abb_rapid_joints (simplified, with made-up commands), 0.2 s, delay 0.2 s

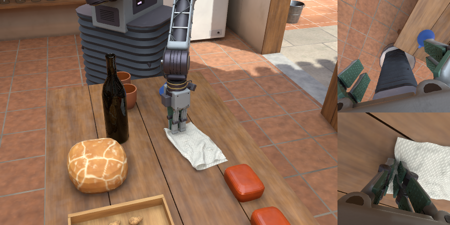R joints 109 -16 125 95 -105 -56 -126, 549 -508 19, 6 -5 -100, 83 -55 7, 10. L joints 123 8 -93 77 -59 98 -110, 500 -89 379, 0 0 -100, 0 -100 0, 112. Torso joints 253. Camera 962 -1334 703, -39 73 -56, 88 48 1
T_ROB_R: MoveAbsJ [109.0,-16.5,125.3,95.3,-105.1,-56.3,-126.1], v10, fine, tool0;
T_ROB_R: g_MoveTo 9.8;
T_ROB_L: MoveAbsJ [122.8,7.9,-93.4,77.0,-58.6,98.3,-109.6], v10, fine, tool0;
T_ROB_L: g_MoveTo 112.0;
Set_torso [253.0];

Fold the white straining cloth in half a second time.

T_ROB_R: MoveAbsJ [108.0,-15.6,125.0,93.5,-105.2,-56.3,-125.4], v40, fine, tool0;
T_ROB_R: g_MoveTo 6.3;
T_ROB_L: MoveAbsJ [122.8,7.8,-93.4,76.9,-58.6,98.4,-109.6], v10, fine, tool0;
